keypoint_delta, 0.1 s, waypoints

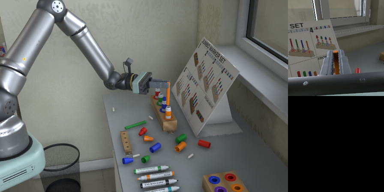R 72 570 1209, 95 -5 -32, -32 0 -95, 10. Base. Camera 763, -1 46 89, 100 2 0

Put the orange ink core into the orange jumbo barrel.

R500505498497498491503498509 B500500500
